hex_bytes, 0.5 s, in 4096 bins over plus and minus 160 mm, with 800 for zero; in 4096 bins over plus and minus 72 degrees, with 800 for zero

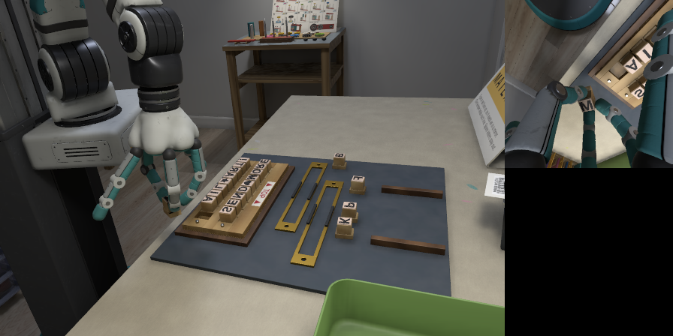R -162 321 560, -6 100 -7, 81 1 -59, 20, tips 0 -17 146, 110 -36 132, 10 14 146, -11 16 147, -109 -35 133. Base. Camera 408, -4 45 89, 100 10 0

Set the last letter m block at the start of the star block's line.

8CF8377E78917C2DB9E22800800800800800800800800800800800800800800800800800800
